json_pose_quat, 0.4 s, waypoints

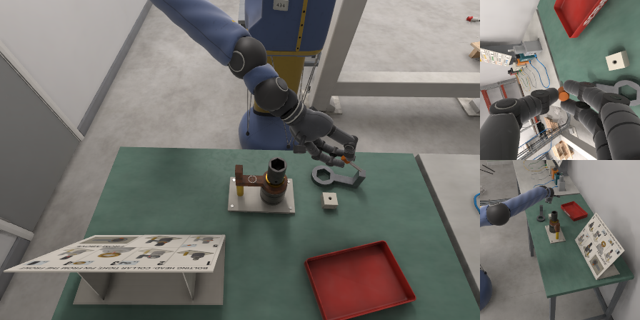R 947 99 1101, 19 78 -60, -34 -52 -78, 3, tips 0 -13 176, 15 14 178, -15 12 177. Base. Camera 1331 -135 1634, -56 -6 -83, -7 100 -2
{"arm": {"position": [0.947, 0.099, 1.101], "rotation": [0.448, -0.872, 0.198, -0.008], "gripper": 0.003, "thumb": [0.000, -0.013, 0.176], "index": [0.015, 0.014, 0.178], "middle": [-0.015, 0.012, 0.177]}, "base": [0.000, 0.000, 0.000]}

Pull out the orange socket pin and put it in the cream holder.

{"arm": {"position": [0.957, 0.111, 1.073], "rotation": [0.273, -0.957, 0.085, -0.044], "gripper": 0.000, "thumb": [0.000, -0.004, 0.172], "index": [0.015, 0.005, 0.174], "middle": [-0.015, 0.006, 0.175]}}
